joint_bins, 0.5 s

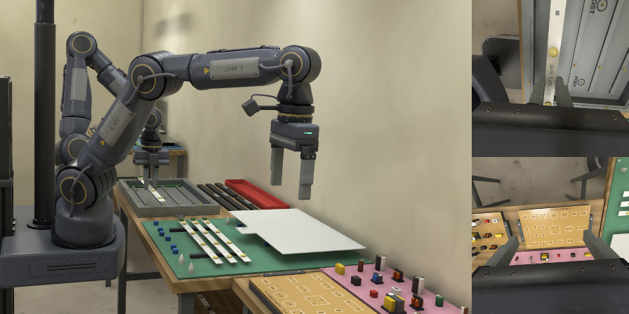R joints 37 26 -10 44 -10 97 -48, 387 -618 258, 0 0 -100, 0 100 0, 110. L joints 11 5 14 131 -29 49 -68, 305 228 76, 0 0 -100, 100 -1 0, 17. Torso joints 445. Base. Camera -70 -1522 465, 35 92 -15, 94 -35 6

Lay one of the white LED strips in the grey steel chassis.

128 128 128 128 128 128 128 255 167 118 93 112 137 125 44 0 128 128 128 128
